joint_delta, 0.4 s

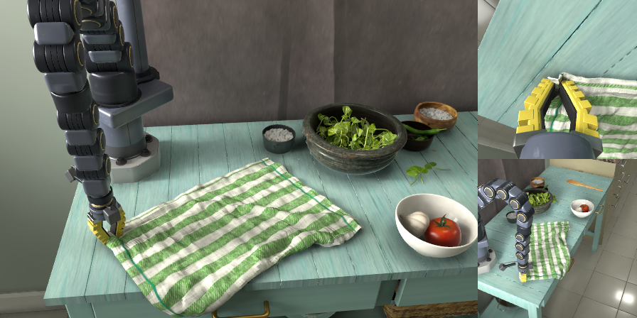R joints 46 17 0 35 1 -2 -38, 179 -186 17, -5 5 -100, 17 98 4, 0. Camera 792 -529 669, -52 62 -58, 77 64 0

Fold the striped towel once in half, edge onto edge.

R499502499500495499496499
